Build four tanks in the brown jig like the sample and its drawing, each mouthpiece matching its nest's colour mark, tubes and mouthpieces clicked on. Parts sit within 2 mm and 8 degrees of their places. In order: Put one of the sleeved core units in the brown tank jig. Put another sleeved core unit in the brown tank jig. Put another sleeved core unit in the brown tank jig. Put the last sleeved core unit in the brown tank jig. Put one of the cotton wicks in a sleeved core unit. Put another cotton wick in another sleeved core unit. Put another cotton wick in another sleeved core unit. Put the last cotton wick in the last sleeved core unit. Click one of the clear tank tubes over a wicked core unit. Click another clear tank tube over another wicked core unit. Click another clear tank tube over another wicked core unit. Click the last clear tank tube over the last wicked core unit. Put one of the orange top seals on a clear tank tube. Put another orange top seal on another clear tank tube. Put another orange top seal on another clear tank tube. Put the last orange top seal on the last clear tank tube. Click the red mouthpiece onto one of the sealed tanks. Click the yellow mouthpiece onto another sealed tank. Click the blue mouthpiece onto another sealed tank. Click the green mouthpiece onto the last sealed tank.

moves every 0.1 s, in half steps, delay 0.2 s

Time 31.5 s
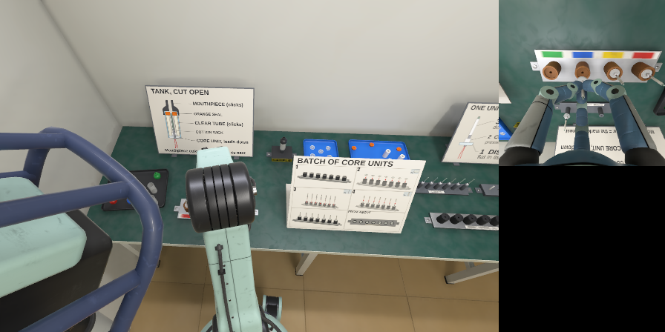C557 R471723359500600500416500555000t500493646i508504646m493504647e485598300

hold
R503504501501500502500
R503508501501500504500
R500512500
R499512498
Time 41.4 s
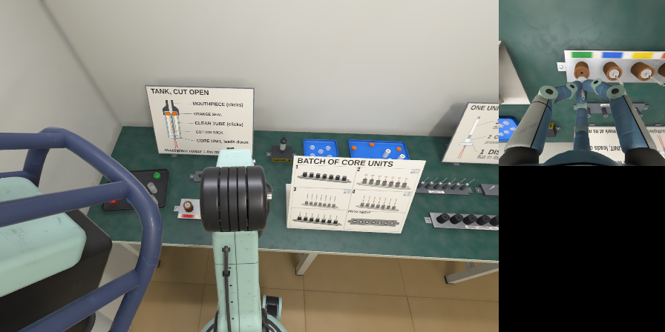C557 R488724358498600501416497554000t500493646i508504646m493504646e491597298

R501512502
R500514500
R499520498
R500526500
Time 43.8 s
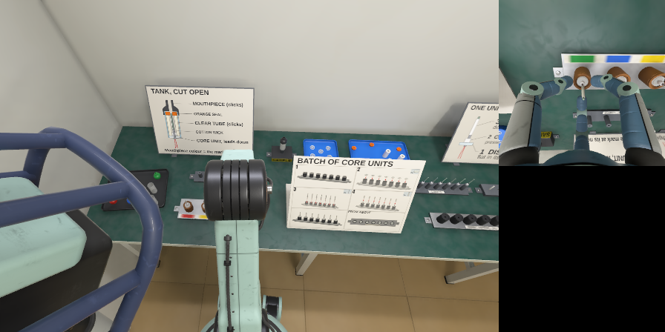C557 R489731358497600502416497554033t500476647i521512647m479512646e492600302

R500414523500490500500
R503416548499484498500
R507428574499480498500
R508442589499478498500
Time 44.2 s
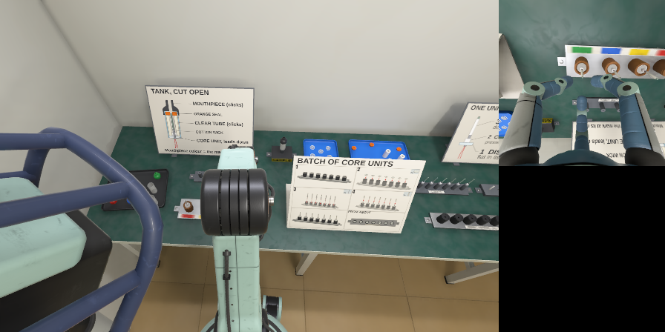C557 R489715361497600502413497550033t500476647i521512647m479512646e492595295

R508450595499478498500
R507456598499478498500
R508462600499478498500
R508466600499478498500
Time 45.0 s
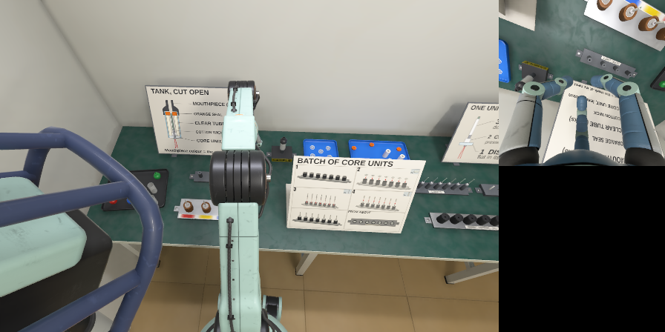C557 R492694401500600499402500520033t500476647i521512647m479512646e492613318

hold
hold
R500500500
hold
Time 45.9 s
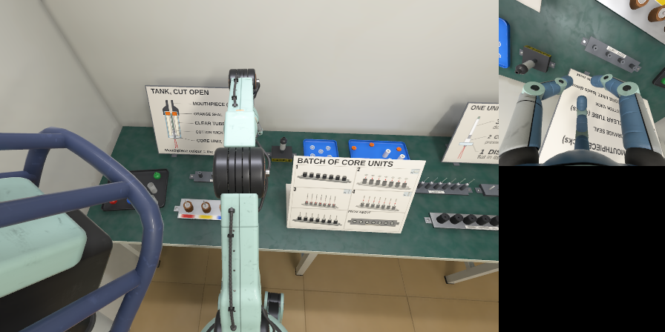C557 R493693407500600500401500516033t500476647i521512647m479512646e493615321

B500487500
B500485500
B500483500
B500482500
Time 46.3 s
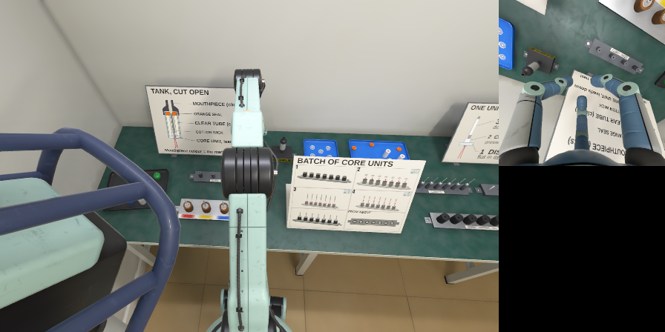C557 R498693406500600500401500516033t500476647i521512647m479512646e498615320

B500480500
B500477500
B500475501
B500474501
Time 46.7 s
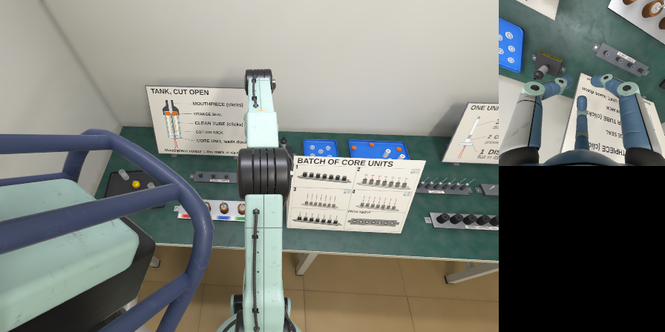C557 R506693406500600500401500516033t500476647i521512647m479512646e507615320

B500472500
B500470500
B500469500
B500468500
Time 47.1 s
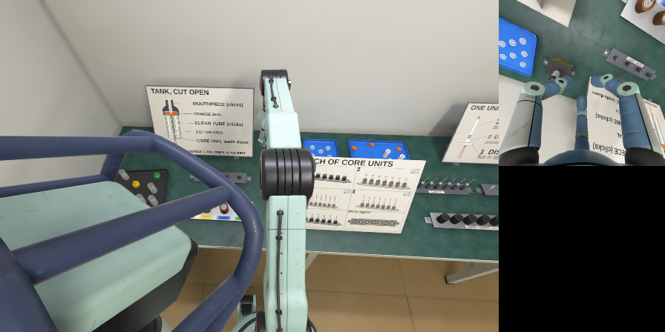C557 R518693405500600500401500516033t500476647i521512647m479512646e519615319

B500466500
B500465500
B500464500
B500463501
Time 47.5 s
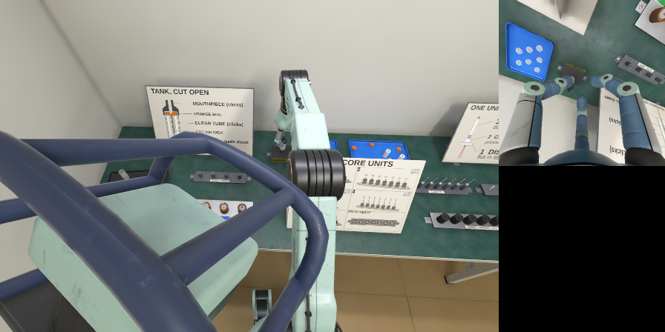C557 R532693404500600500401500516033t500476647i521512647m479512646e534615318

B500462501
B500462500
B500461500
B500460500
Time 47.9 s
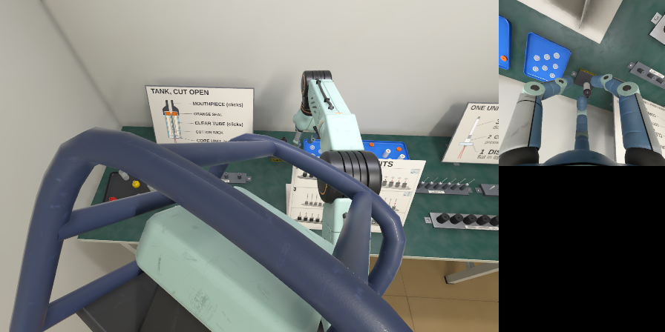C557 R548693403500600500401500515033t500476647i521512647m479512646e551615318

B500460500
B500460500
B500460501
B500460501
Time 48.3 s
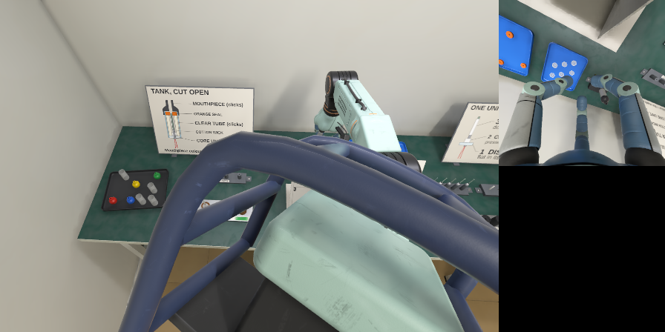C557 R566693402500600500401500515033t500476647i521512647m479512646e568615317

B500460500
B500461500
B500461500
B500462500
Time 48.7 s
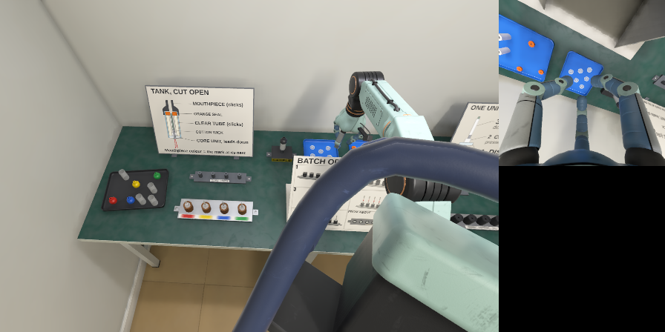C557 R584693402500600500401500515033t500476647i521512647m479512646e586615316

B500462500
B500463500
B500464501
B500466501
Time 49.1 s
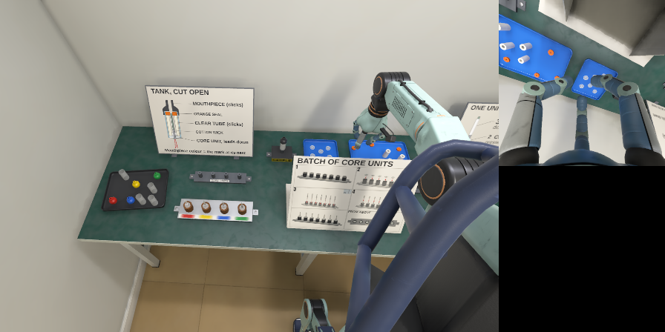C557 R600693401500600500401500515033t500476647i521512647m479512646e602615315

B500467500
B499468500
B500469500
B500471500
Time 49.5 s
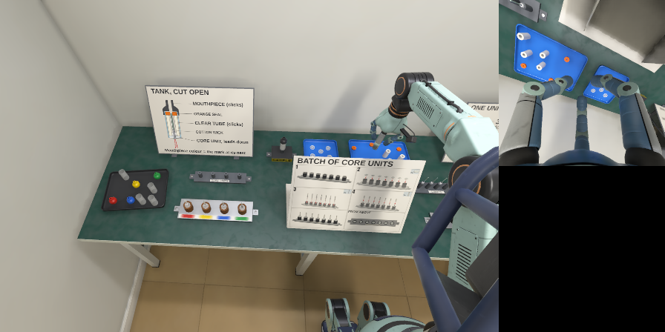C557 R615693400500600500401500515033t500476647i521512647m479512646e617615314

B500472500
B500474500
B500476500
B500478500
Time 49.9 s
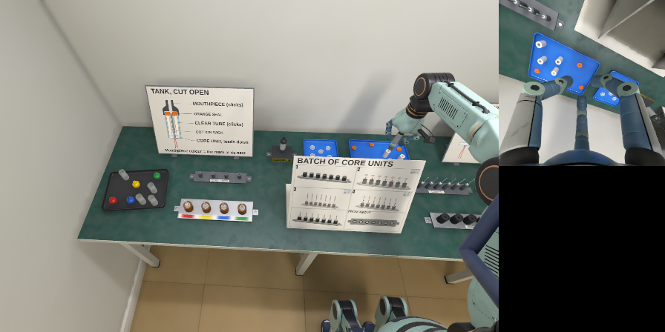C557 R628693399500600500401500515033t500476647i521512647m479512646e629615313

B500480500
B500482501
B500484501
B500487500
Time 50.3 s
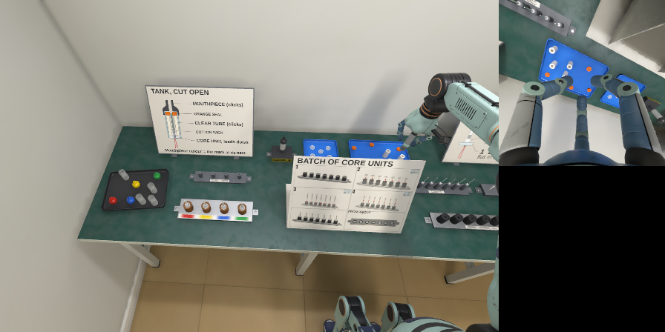C557 R637693399500600500401500515033t500476647i521512647m479512646e638615313

B500489500
B500491500
B500493500
B500495500
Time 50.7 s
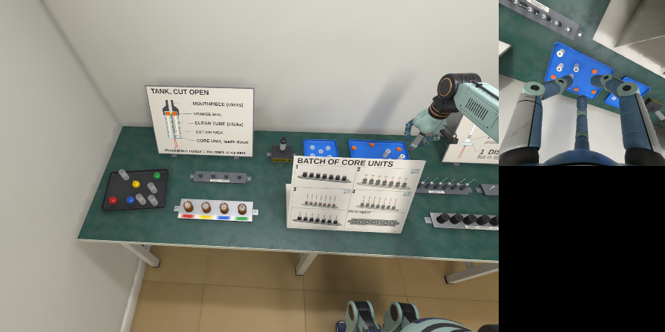C557 R642693398500600500401500515033t500476647i521512647m479512646e643615313

B500497500
B504499500
B516499500
B529499500
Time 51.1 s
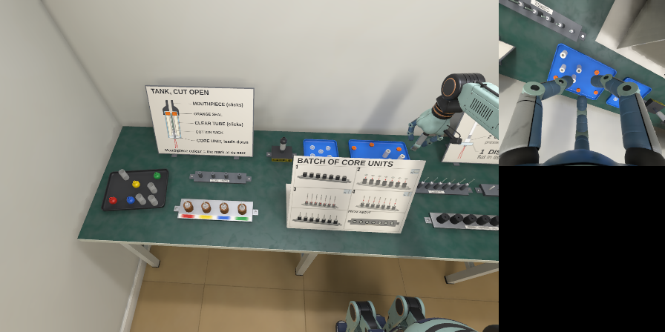C557 R644693398500600500401500515033t500476647i521512647m479512646e645615313

B534498500
B528499500
B514499500
hold
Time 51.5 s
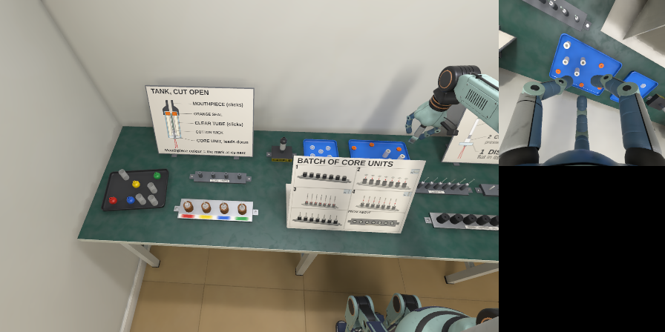C557 R645694411500600500401500515033t500476647i521512647m479512646e646615326

hold
hold
hold
hold
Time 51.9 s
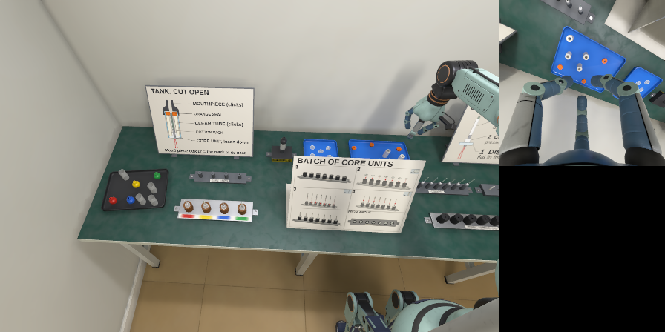C557 R646693412500600501401500515033t500476647i521512647m479512646e646615326

hold
R500522500
R501548502
R503574503
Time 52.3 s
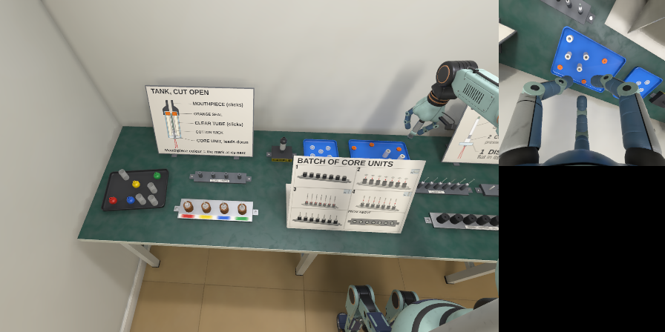C557 R646694412500600501401500515033t500476647i521512647m479512646e646616327

R503590501500502500500
R501600502
R501600502
R503586501
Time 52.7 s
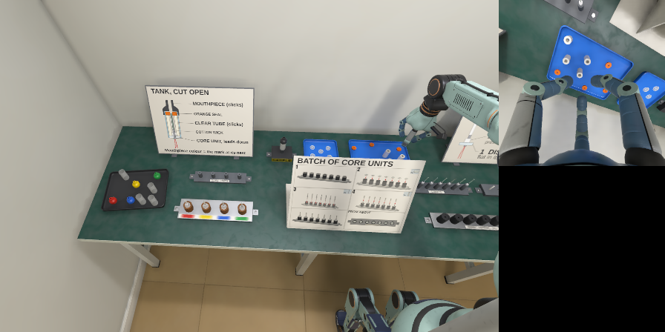C557 R646711412500600500401500516033t500476647i521512647m479512646e646621331

R503568501
R500544500
R500526500
R499512498
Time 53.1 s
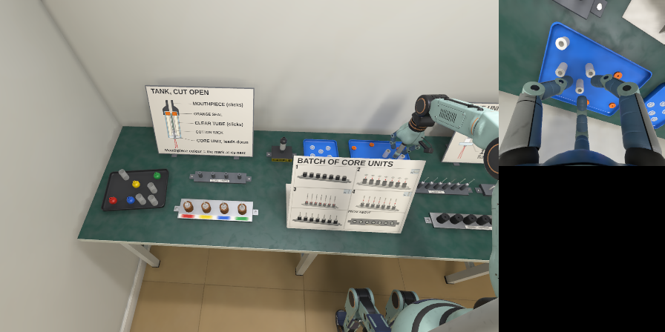C557 R646729413500600500401500516033t500476647i521512647m479512646e646627335

R500506500500502500500
hold
hold
hold
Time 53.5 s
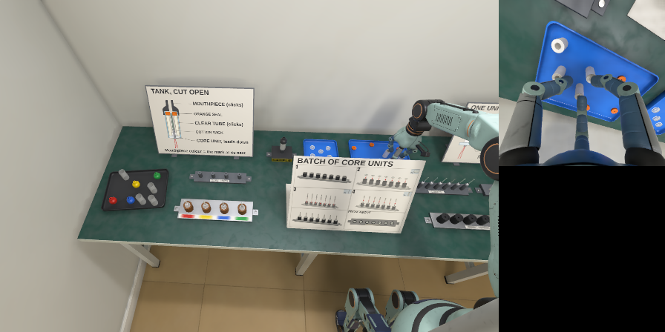C557 R646731413500600500401500517033t500476647i521512647m479512646e646628336

R520496503500510500500
R540494509500520500500
R551496511500526500500
R548500509500526500500
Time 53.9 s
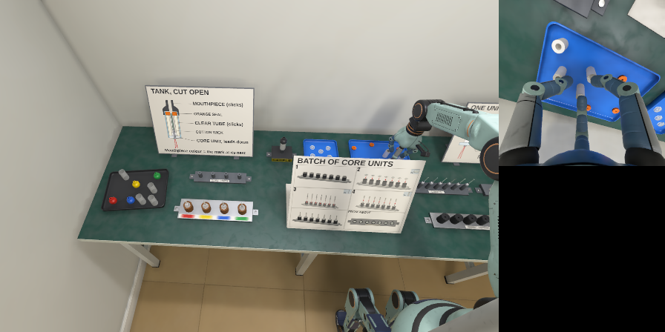C557 R649731413500600500402500522033t500476647i521512647m479512646e648628336

R531506508500516500500
R510514503500506500500
R503512501
R500506500
